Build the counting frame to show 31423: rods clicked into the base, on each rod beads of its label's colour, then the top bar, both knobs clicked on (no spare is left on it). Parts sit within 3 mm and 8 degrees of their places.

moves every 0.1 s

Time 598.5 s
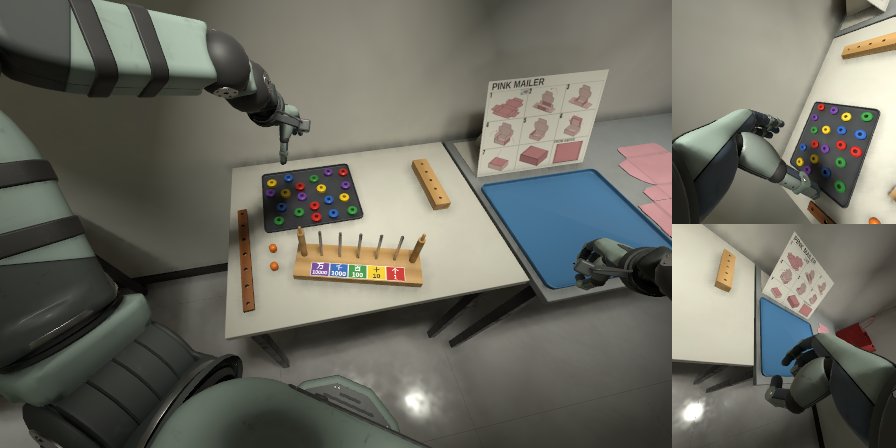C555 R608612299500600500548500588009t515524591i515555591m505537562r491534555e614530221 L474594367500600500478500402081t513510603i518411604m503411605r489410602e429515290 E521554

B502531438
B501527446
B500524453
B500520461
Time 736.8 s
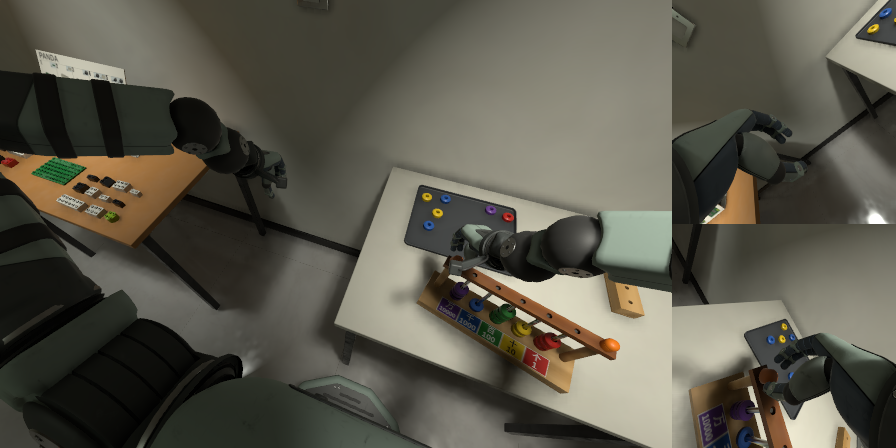C555 R564625315500600499506501600029t512519605i520560606m506561606r492534553e591524253 L464611352501600500478501402038t513486604i520436606m505435605r492466555e409529293 E521554

Rt501507500i499494500m499494500r500500503
Rt500506500i500494500r500500502
Rt500506500i500494500m500494500
Rt500505500i500494500m500494500
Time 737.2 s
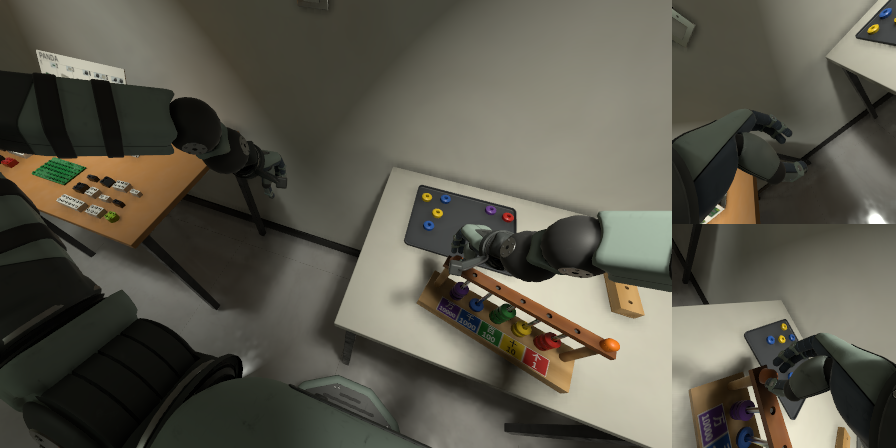C555 R564625315500600500506500600016t513525605i520554606m505554606r492534555e591524253 L464611352501600500478501402038t513486604i520436606m505435605r492466555e409529293 E521554

Rt500504500i500494500m500494500
Rt500505500i500495500m500494500
Rt500503499i500497499m500498499
Rt501507498i499495498m500496498r500500499
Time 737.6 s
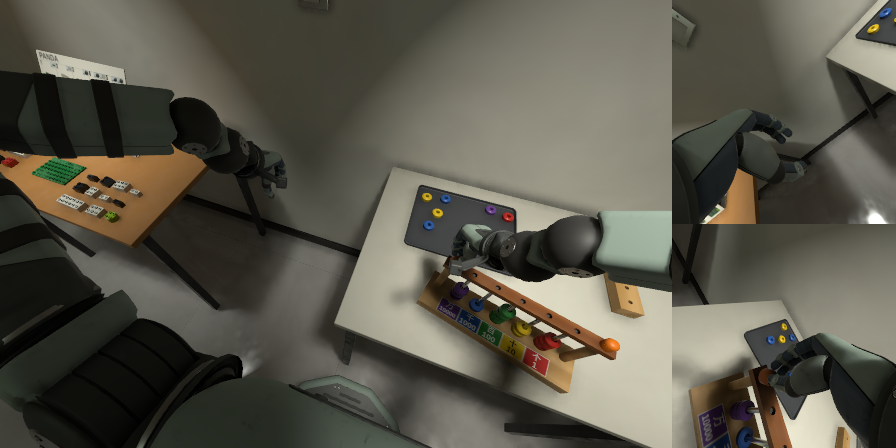C555 R564625315500600500506500600005t513531604i520547605m505548605r492534555e591524253 L464611352501600500478501402038t513486604i520436606m505435605r492466555e409529293 E521554

R500502499t500501500i500499500m500499500r500500501
R500506499r500500501
R501508499
R501511498
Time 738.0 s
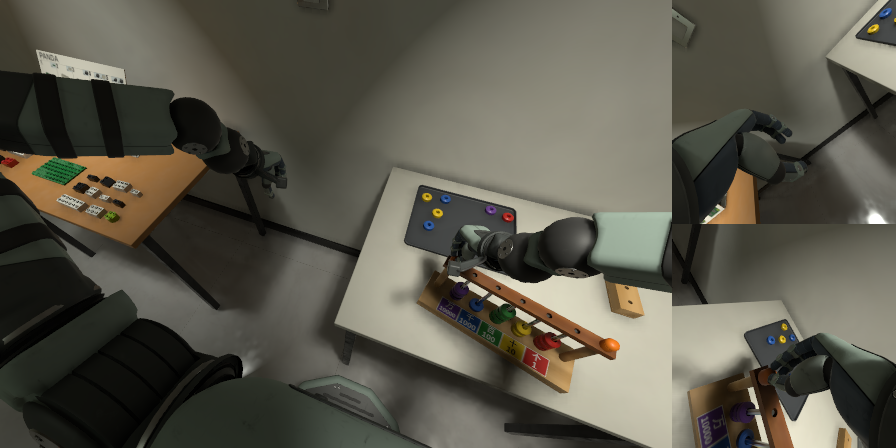C555 R564627316500600501506499600002t513531604i520547606m505545604r492534556e591525254 L464611352501600500478501402038t513486604i520436606m505435605r492466555e409529294 E521554

R501512497
R500511495t500501500
R501511495m501505504
R501510495
R501505495t500497500i500504500m501510504
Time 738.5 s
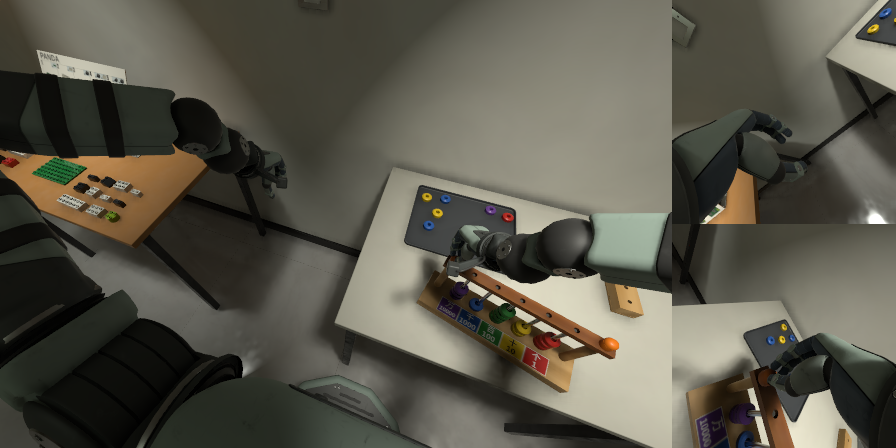C555 R564627317500600501506499600003t513531605i520547606m505544603r492534556e592526255 L464612353501600501478501402038t513486604i520436606m505435605r492466555e409529294 E521554

R500497495t500493500i500508500m500516504
R500493496t500487500i500510500m500521504
R500494498t500489500i500509500m500518502
Rt500494500m500503499
